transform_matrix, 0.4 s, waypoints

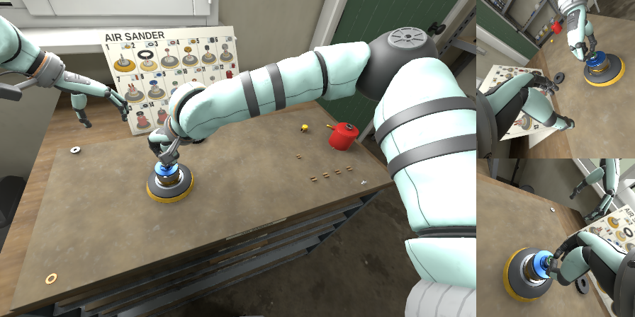R 537 -8 104, -4 5 -100, 82 57 0, 0, tips 15 32 89, 16 47 89, 5 36 61. L 649 101 166, 0 0 -100, -17 99 0, 62, tips 12 -2 105, 20 -76 105, 5 -77 106. Base. Head -21 36. Camera 197 -31 475, 60 -29 -74, -35 -93 8
right matrix: -0.573 0.819 -0.038 0.537 0.817 0.574 0.046 -0.008 0.060 -0.004 -0.998 0.104; gripper: 0.000; thumb: 0.015 0.032 0.089; index: 0.016 0.047 0.089; middle: 0.005 0.036 0.061
left matrix: -0.985 -0.171 -0.003 0.649 -0.171 0.985 0.001 0.101 0.003 0.001 -1.000 0.166; gripper: 0.062; thumb: 0.012 -0.002 0.105; index: 0.020 -0.076 0.105; middle: 0.005 -0.077 0.106
base: 0.000 0.000 0.000
head: -0.369 0.621

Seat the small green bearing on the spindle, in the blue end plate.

right matrix: -0.573 0.819 -0.038 0.537 0.818 0.574 0.046 -0.007 0.060 -0.004 -0.998 0.099; gripper: 0.005; thumb: 0.015 0.027 0.091; index: 0.015 0.052 0.091; middle: 0.005 0.037 0.062
left matrix: -0.985 -0.172 -0.003 0.649 -0.172 0.985 0.002 0.101 0.003 0.002 -1.000 0.166
